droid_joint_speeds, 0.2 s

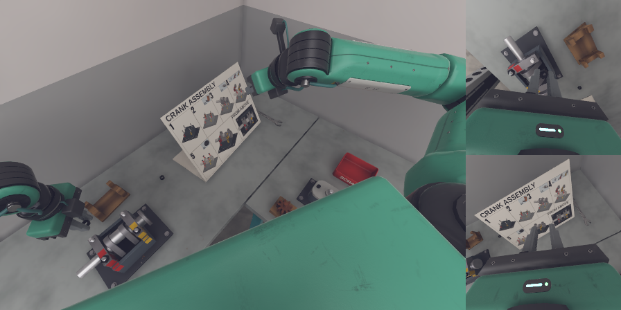R joints 84 69 -75 137 -123 76 61, 534 -260 356, 69 11 -71, 16 -99 0, 25. L joints 82 67 -96 134 -102 82 145, 404 277 174, 1 0 -100, 97 -23 1, 16. Torso joints 780. Base. Head -22 54. Camera 121 -27 682, 54 -22 -81, -37 -93 0

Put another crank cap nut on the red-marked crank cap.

[0.00, -0.01, 0.00, -0.01, 0.00, 0.00, 0.00, 0.77, -0.09, 0.22, 0.00, 0.15, -0.08, -0.03, 0.42, 1.00, 0.000, 0.000, 0.000, 0.00, 0.00, 0.00]
